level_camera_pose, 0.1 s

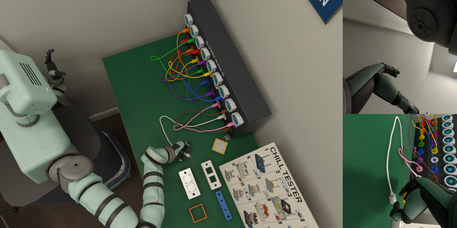R 68 1057 163, 56 77 -30, 47 0 88, 10, tips 14 24 90, 14 55 92, 5 36 63. L -476 892 517, 72 -69 -10, 43 54 -72, 81, tips 13 10 103, 18 -89 104, 3 -90 105. Base. Camera 1875, 0 95 31, 100 0 0
R517764291556577470547500588010t500500500i500500500m500500500 L381723379572431490543554428081t500500500i500500500m500500500 B500500500

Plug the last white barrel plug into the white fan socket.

R517766291556577469548500588010t500499500m500501499 L381723379571431490543554428081
